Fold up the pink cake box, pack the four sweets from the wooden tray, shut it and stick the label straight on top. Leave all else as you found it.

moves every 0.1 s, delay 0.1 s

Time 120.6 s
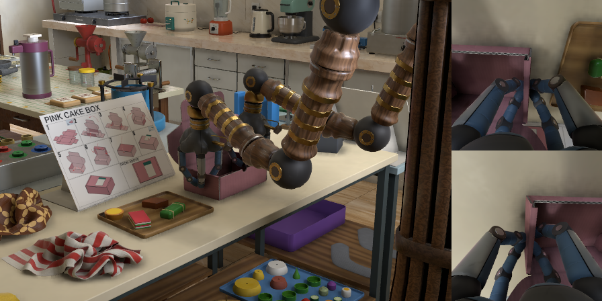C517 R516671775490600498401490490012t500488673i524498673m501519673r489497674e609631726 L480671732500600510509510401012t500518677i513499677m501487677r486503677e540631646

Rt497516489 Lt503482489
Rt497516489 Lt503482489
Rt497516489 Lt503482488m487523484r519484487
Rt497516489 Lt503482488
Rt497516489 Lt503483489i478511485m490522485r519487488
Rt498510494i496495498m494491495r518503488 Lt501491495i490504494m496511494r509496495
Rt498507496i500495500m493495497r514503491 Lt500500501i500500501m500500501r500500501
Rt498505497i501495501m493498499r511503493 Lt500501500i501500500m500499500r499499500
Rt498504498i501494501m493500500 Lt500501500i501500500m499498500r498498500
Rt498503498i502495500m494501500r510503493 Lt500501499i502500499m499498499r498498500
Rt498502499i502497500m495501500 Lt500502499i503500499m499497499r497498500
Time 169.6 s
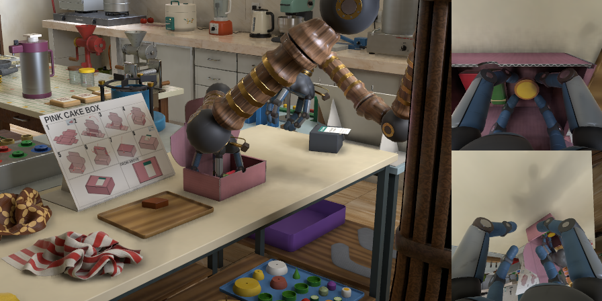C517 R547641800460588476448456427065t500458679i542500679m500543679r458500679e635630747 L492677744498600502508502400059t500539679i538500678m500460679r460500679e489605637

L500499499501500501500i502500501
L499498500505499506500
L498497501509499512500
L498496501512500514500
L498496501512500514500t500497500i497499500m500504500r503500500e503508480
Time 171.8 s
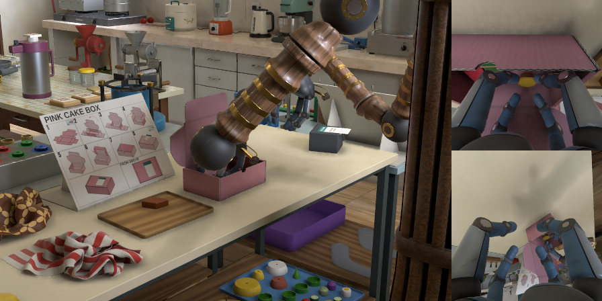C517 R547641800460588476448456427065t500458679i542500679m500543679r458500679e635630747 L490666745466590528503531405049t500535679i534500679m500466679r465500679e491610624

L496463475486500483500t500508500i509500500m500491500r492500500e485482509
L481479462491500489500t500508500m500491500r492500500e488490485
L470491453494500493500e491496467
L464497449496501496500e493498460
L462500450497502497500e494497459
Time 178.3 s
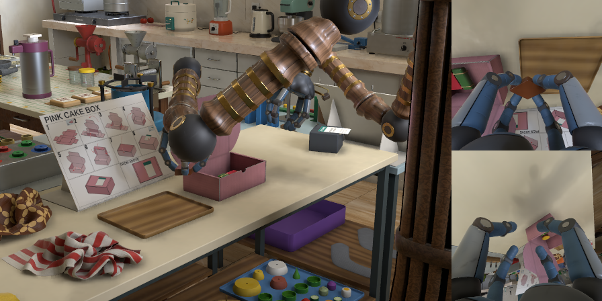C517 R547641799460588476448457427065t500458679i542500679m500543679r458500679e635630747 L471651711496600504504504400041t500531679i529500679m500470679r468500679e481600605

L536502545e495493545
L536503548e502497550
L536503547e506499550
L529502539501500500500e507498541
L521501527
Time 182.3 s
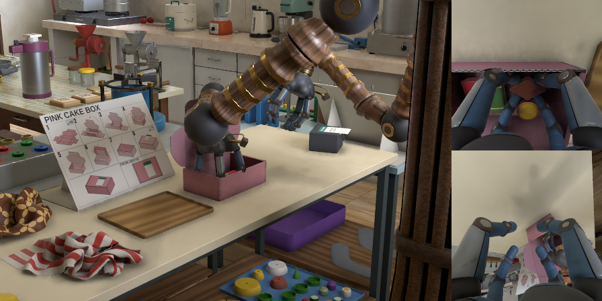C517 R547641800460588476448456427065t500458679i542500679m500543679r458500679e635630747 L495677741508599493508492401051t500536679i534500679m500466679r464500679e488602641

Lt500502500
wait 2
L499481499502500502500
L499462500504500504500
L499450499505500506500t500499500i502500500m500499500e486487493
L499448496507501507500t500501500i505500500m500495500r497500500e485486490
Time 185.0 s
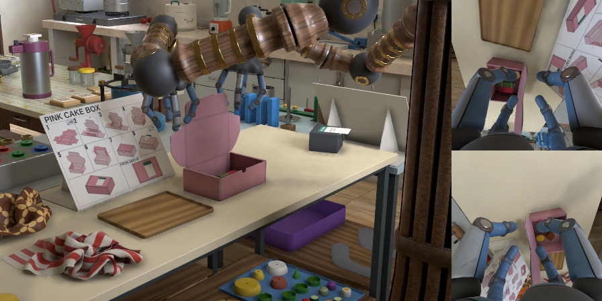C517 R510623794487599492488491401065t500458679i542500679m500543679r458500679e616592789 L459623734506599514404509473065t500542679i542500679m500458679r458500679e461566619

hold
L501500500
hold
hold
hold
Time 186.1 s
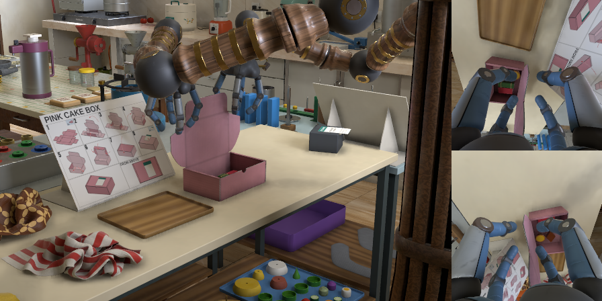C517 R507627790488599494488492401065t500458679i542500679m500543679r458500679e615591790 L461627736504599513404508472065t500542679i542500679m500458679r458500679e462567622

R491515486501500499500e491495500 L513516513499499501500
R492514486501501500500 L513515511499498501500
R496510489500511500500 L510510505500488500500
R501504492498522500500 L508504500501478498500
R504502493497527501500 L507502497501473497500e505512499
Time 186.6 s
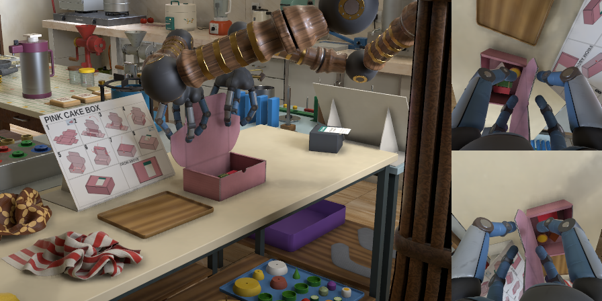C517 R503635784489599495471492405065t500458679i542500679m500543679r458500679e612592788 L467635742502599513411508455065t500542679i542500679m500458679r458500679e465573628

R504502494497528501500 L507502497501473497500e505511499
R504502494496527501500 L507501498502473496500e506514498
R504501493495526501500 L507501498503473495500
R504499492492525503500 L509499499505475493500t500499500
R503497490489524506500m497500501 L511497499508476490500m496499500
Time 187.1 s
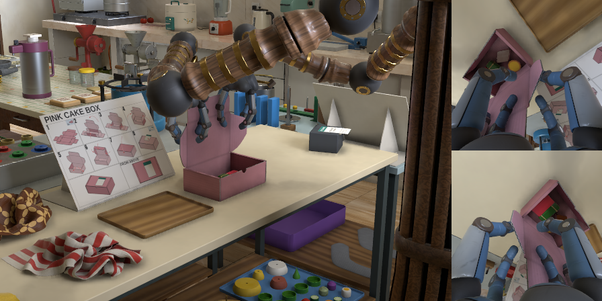C517 R504636781484599494432485429065t500457679i542500679m502542678r458500679e614599783 L470636741503598517442516420065t500543679i542500679m503458679r458500679e467579626

R501495487486522509500 L513495501511478488500
R499495485486519510500e513521481 L514495504512481487500t500499500
R494496483489514507500m497501500 L516496509509486490500m496499501
R490498483493508504500 L516497513505492494500m496498501
R492500488t500502499m498501500 L511499510502497497500
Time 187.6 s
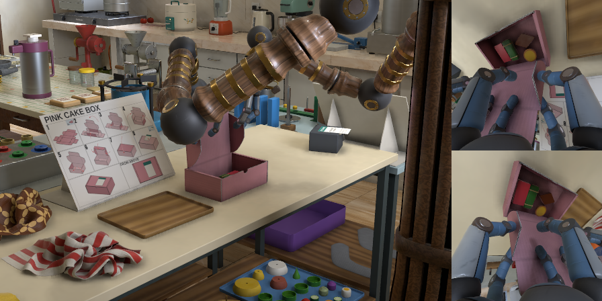C517 R502633773467592481416462462065t500456679i542500679m500541679r457500679e620611773 L478633744512592537476539411065t500543679i542500679m500459679r456500679e476593617

hold
R500499498500500500500t500502499m498502500r503500499 Lt500497499r503500499
L502500500500500500500m498497501r504500499
Rt500502500r504500499 Lm498496501
Rm499502501r505500498 Lm499496501r505501499
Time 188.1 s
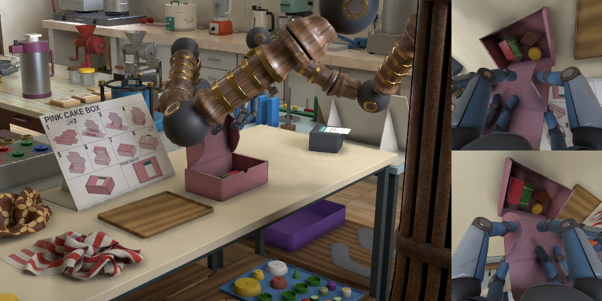C517 R501634771466592480416461464065t500457679i542500679m499541678r455500680e619612771 L479633746513591538479540411064t500543679i542500679m499459679r455500679e477595618

R502497500501499500500t500503500 L500498498499501501500r506501499
R509488509504495497500m499503501 L493488490496505504500e487483502
R516477520508491495500r506500498 L486477482494508507500t500499500i497500500m499502500r503501499e480471501
R522470526508491495500t500502499m500501500e503469533 L489468481495506510500i491500500m500510499r501501499
R524469528506493496500t500501499e513461541 L498463484498501513500i488500500m501514499r499500499
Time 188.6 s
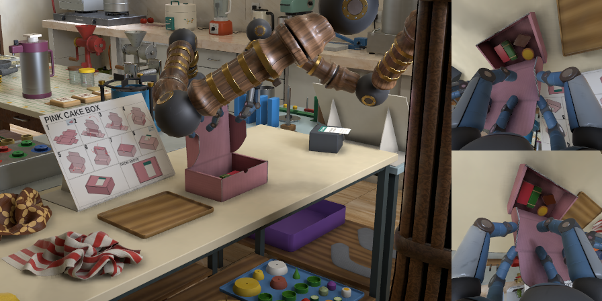C517 R505627777471595485418467453065t500459679i542500679m499544679r459500678e619608776 L475627741509594532469533411064t500542679i541500679m499458679r458500679e472589618

R522473530503493498500t500499500m500499500r499500501e519457542 L511457488504493516500t500501500i487500500m501513500r499500500
R517480530501490500500t500498500m501499499r497500501e518459536 L520454494508488517500t500495499i496500498m500503498r506500499
R504492526501483501500e506469524 L521460502509486517500t500488496i490500494m500509494r516500495
R490504521502477502500t500499500e492478513 L517472511510486515500t500495500i498500500m500503500r503500500
R483510519503474502500 L510487523510487512500t500494501m500500502r504500502
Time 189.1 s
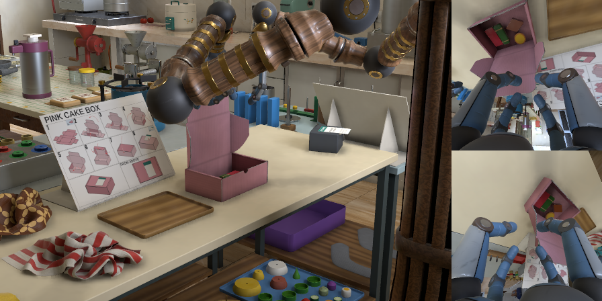C517 R512618792476596484431472434065t500458678i542500679m500543679r458500679e627588795 L481605738475588541475535410041t500534677i526500676m500473676r467500676e468581617

R482510518503473502500 L506498532510487509500t500494502m500498503r505500503
R483509518503473503500 L505502535509487508500t500498499i496500498m500503498r504500499
R484508518503474504500 L506503534509487508500t500492496i486500494m500515494r514500494
R485508517503474503500 L506502527508490507500t500497501i500500501m500501501r504500500
R485508516504474503500 L505502519506493505500t500497499i498500499m500501499r504500499
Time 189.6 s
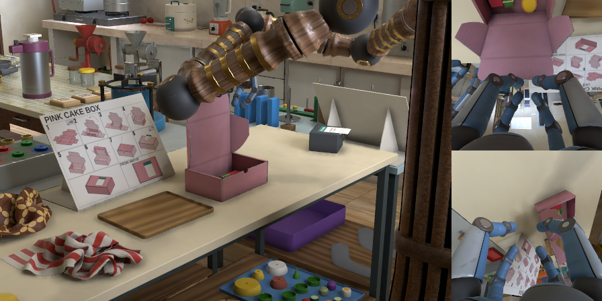C517 R502624803481596477474473407065t500458678i542500679m500543678r458500679e617579798 L483604756451574545491547412028t500527676i520500675m500480675r474500676e472583635

R483510512504476503500 L502501509503496503500t500493497i493500496m500506496r509500496
R480515505503480502500 Lt500501500i503500501m500497501r498500501
R476524490503488501500e471495490 Lt500498500i498500500m500503500r503500500
R473532475503496500500e472508483 Lt500495498i494500497m500507497r507500497
R473536468e471515478 Lt500492496i489500494m500512494r512500494
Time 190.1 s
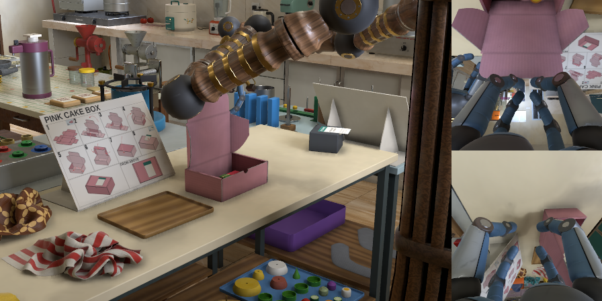C517 R491634805487596476510477403065t500458678i542500679m500543678r458500679e603572796 L483604760446571545493550414024t500524676i520500676m500480676r478500676e474584641

R473535467502501500500 Lt500505503i509500504m500492504r494500504
R479529474502501500500 Lt500508505r489500506
R486521481502500500500
R493510490
hold
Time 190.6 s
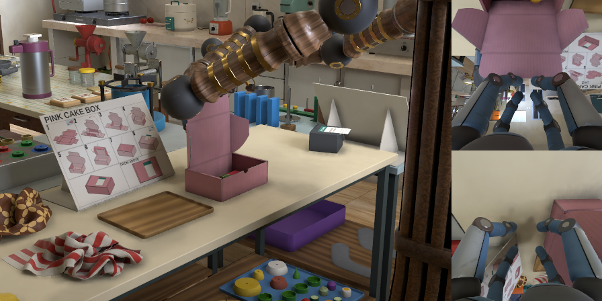C517 R479650792489597478510479403065t500458678i542500679m500543678r458500679e591578786 L483604760446571545493550414032t500526679i526501679m500475679r475500678e474584641

R501499499
Lm500499500
hold
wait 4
R502498498
hold
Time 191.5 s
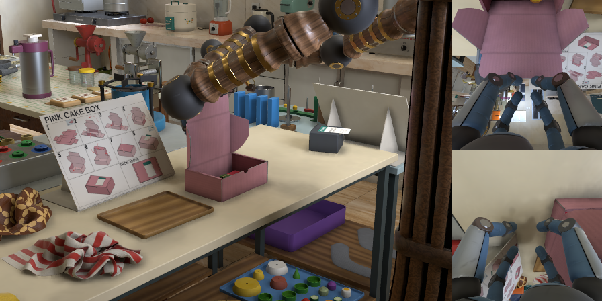C517 R479650791488597478509479403065t500458678i542500679m500543678r458500679e591578786 L483604760446571545493550414034t500527679i527501679m500473679r474500679e474585641

hold
hold
R497502492500500499500 L502509497
R492505483501500499500 L503518496e502508492
R487508473502500498500 L502522496501500501500e503509491
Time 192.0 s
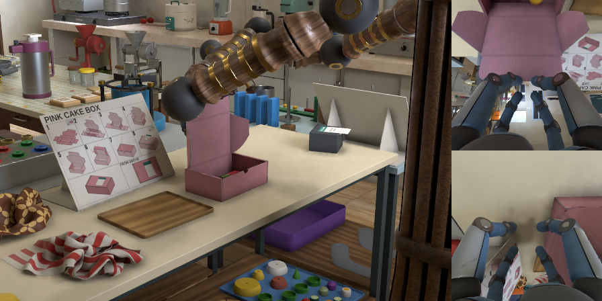C517 R478651788489597479509480403065t500458678i542500679m500543678r458500679e589579784 L484608759446571545493550414034t500527679i527501679m500473679r474500679e475586639

R483509466503500497500 L501521498t500497500i497499500m500503500r502500500e504509493
R482511464503500498500 L501514499t500495500i495499500m500505500r504500500
R485511465503500498500 Lt500495500i494500500r505500500
R495507471 Lt500495500i494500500m500500499r500501500
R503502479 Lt500495500i493500499m501499499
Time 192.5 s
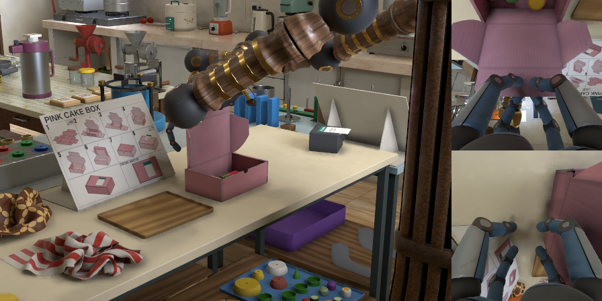C517 R470657770493598483508484402065t500458678i542500679m500543678r458500679e579580776 L484614759445570546493551414026t500521679i523500680m499476679r475500680e476589637

R506500490 Lt500495500i492500499
L501499500500500500500t500494500i492498499r500500499
Ri501502500 Lt500493499i492498499
L500499500501500501500t500492499i491498498
R502499498501500501500m501500501 L505501495503500504500t500491498i490499497
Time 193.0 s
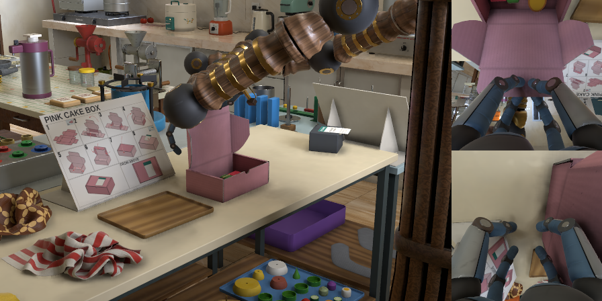C517 R471657768494598482508483402064t500458678i542499679m500542678r458500679e580581776 L484614758446571545493550414025t500517681i520501681m498472680r472499680e476589637

L511503490506500507500t500491498i489499497
Ri501501500 L516505488507500509500t500491498i490499498
L516509487508500510500t500496498i496499498r503503499
L515514488510500512500t500493495i489500493m502512495r512503495e505511486
Ri500499500 L513519490511499514500t500488491i482500487m503520490r520503490e506511487
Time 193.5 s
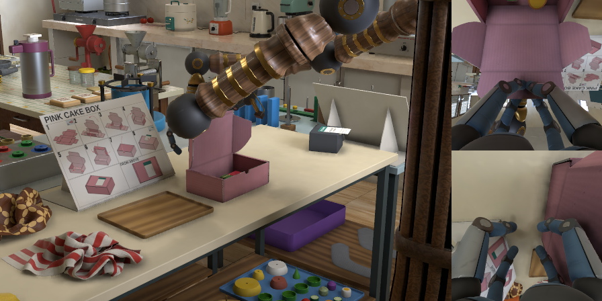C517 R471657767493598483509484402064t500458678i543501679m500542679r458500679e580581776 L490616753437557553485558420019t500510680i512500680m497471680r471497680e478594631

L511523492513499515500t500485490i477500485m503525487r525502487e507512489
L508525493514500516500
L505527496514500518500m503517491r517503491
L504526498514500517500m503513493r512503493
L503517499509500511500r511504494
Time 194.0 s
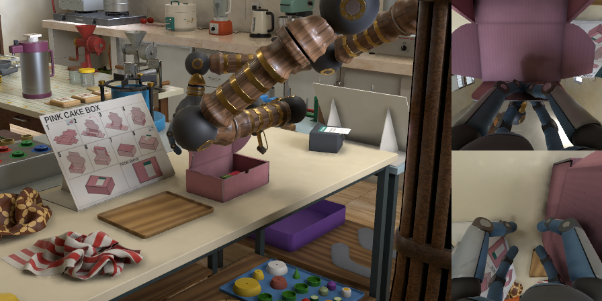C517 R471657768493598483509484402064t500458678i543500679m500542679r458500679e580581776 L494628750425518563464570438002t500505676i510496678m497483674r484497674e483601625

hold
R501499499
hold
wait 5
R501499501
hold
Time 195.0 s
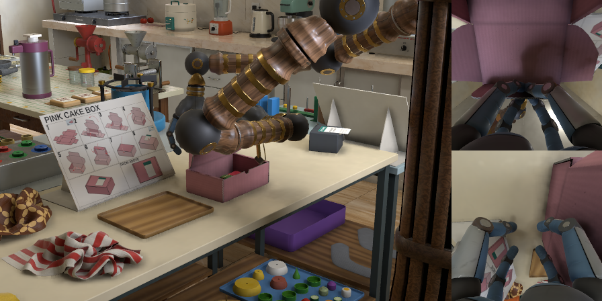C517 R471657768493598483509484402064t500458678i543500679m500542679r458500679e580581776 L494629750424513564462570440002t500506677i510496678m497483675r484496674e483602626

hold
hold
R501500499 L502504499t500494497i489502494m502506497r506502497
L503506498499500499500t500501500i499500500m500501500r501500500
R502499499 L503506498i501500500m500499500r499500500
R502499499 L503506498t500501499i501500499m501499499r499501499
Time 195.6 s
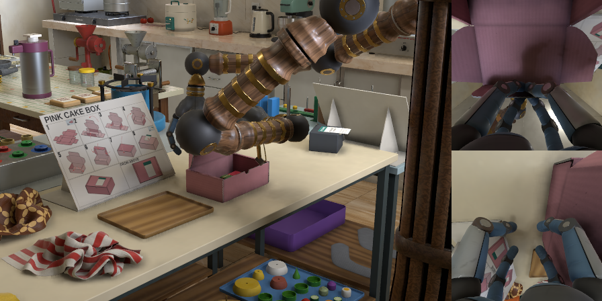C517 R471657768493598483509484402064t500458678i543500679m500542679r458500679e580581776 L495630749424513564462570440004t500506677i511496679m496483675r483496675e484602625

L503506498t500502499i501500499m502498499r498502499
R501499498 L502506498499500499500i502500499m502498499r498502499
L502506497t500515502i511502500m504489502r489504502
L503506497t500520502i517503501m505480503r480505503e500499501
R502499499 L503506498t500519502i517503501m506476503r476506503
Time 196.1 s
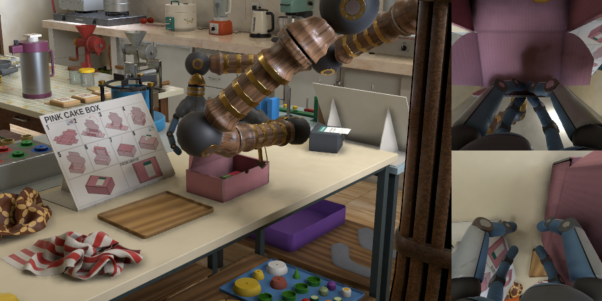C517 R471657767493598483509484402064t500458678i543500679m500542679r458500679e581582776 L496633748424514564462570440016t500512677i515496678m494476675r476494675e484603625

L502506499498500498500t500511501i511502501m507479502r479507502
R502500498 L498513502494500493500m507486501r486507501
R501499498 L493519506490500489500t500502500i502501500m506493500r492507501
R501499499 L489519510490500488500m506499500r499507500
Ri500501500 L486515511492500490500m506504500r504507500
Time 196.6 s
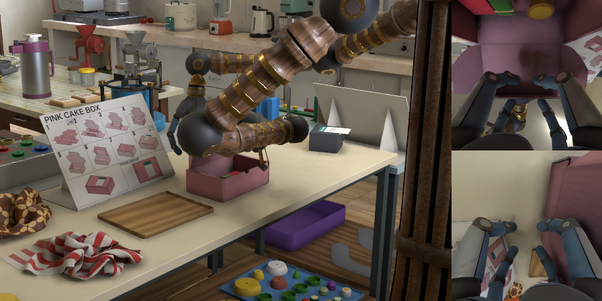C517 R471657767493598483509484402064t500458678i542499679m500542679r458500679e581582776 L495639749426525562468568434065t500531679i531499679m499447679r447499679e484603624

Ri501502500 L490509508495500494500m504507500r507505500
Lm502508500r508502500
Ri502503500m500501499 Lm501508500r508500500
Lm499507500r507499500
Lm498506500r506499500
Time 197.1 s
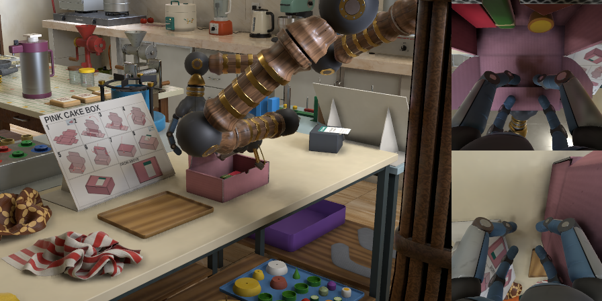C517 R471657767494598483509484402064t500458678i541499678m500541679r458500679e580582776 L491644752429537560474566429057t500532679i532500679m505455679r455505679e484603624

Ri502502501 Lr504498500
L499499500m497503500r503497500
Ri502502501 Lm497501500r501496500
Ri502502500 Lm496501500r500496500
Rm501502501 Lm497499501r499496500
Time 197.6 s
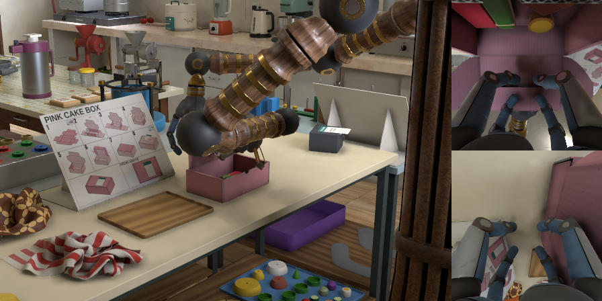C517 R471657767493598483509484402064t500458678i543500679m500542678r458500679e581582776 L491644752429537560475566429051t500532679i532500679m502461678r461502678e484603624

L501497498m497499501
L511488490499500499500m497498501r498497501e496496498
Ri501501500 L520478480497501496500t500506500i506500500m497491501r492499501e495495495
Rm501500500 L517466473493500492500t500511500i512500500m498484501r487501500e491492488
R501498502499501501500t500497500i503500500m500502500r497500500 L506458468489500488500t500505500i505500500m500490500r494502500e487487484
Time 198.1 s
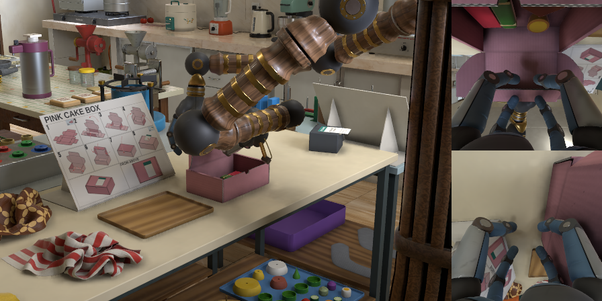C517 R471657767493598483509484402066t500458678i543501679m500543679r458500679e581582776 L497638746431542559477564427059t500535679i534500679m498457679r456498679e483602623

R499494518495501505500 L492459465486504488500t500506500i507500500m501492499r493501499e480477474
R501490535491503508500i502499500m499501500 L481466463485508490500t500509500i509500500m502492499r491501500e474468463
R514484543492506506500i500499500e520497518 L469475462486513495500t500515500i515500500m501487500r485500500e471455448
R527480542495509501500e525496521 L461483463486517498500m501491500r489500500e472443436
R534476541497510498500e526495521 L456487467487518499500m500496500r495500500e477437439
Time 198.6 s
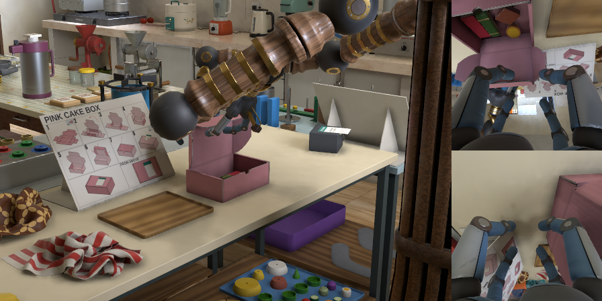C517 R474652782484595474504474404070t500455678i546501679m500545679r455500679e587582781 L488621726448566554474548416092t500551679i550500679m500440679r440500679e471587604

R536477541498510497500e525495519 L452490475488516500500m500502500r501500500e482438452
R536477542498510497500e523493517 L447495491489513501500m500504500r504500500e485446476
R535478541498510497500t500497500i503500500m500503500r497500500e522493516 L446500507491509502500m500505500r505500500e487457498
R534480537499511498500t500491500i508500500m500509500r491500500e526496514 L450505514492506502500m500505500r505500500
R532482529501513500500t500491500i509500500m500510500r491500500 L459510514494505502500m500504500r505500500
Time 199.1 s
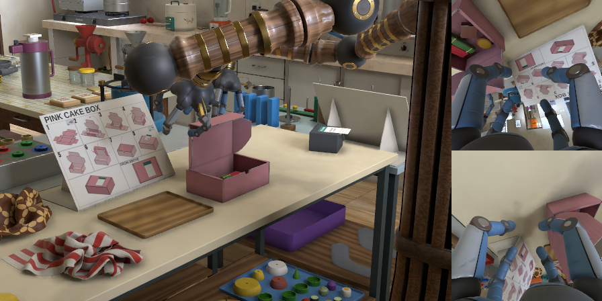C517 R493639804483595474483471406073t500453679i547500679m500546679r454500679e604580792 L460620720460576550453530417094t500555679i555500679m500442679r441500679e462557584

R527487511504516505500r493500500 L479519512497503502500
R522492494507518509500 L499527509r502500500
R520494486508520510500 L506522505500500501500
R520494485509522512500 L504510501
R520495485510522513500 L502502500
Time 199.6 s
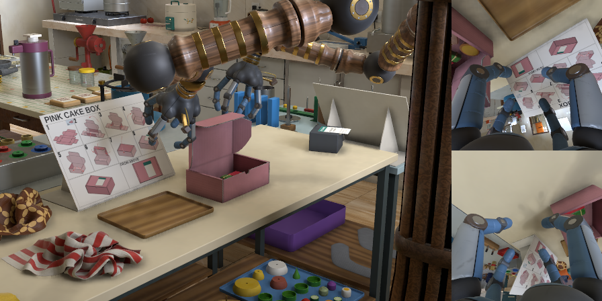C517 R507633806461592497452477415090t500446679i555500679m500555679r445500679e633597790 L453630726460578548449525418091t500555679i555500679m500445679r445500679e460558590

R520495485510522512500
R520496484509523512500
R519496484509523513500
R514496488507517509500
R506498495504507503500
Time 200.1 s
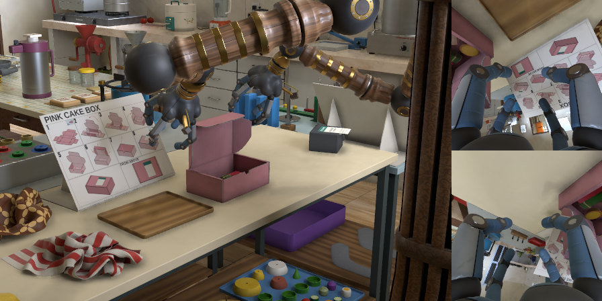C517 R516630800447580528428475435090t500446679i555500679m500555679r445500679e647616772 L453630726460578548449525418091t500555679i555500679m500445679r445500679e460558591

R501501500501501500500
hold
hold
hold
hold
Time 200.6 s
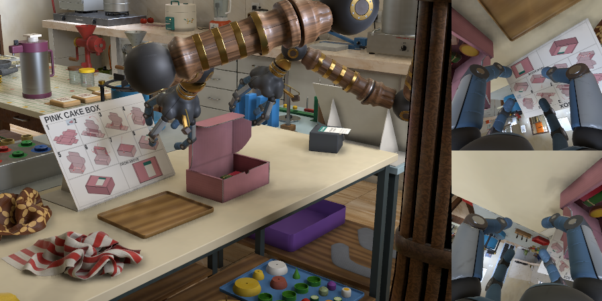C517 R516630800447579531426476437090t500446679i555500679m500555679r445500679e648618768 L453631726460578548449525418091t500555679i555500679m500445679r445500679e460558591

hold
hold
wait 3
L502499500
hold
hold
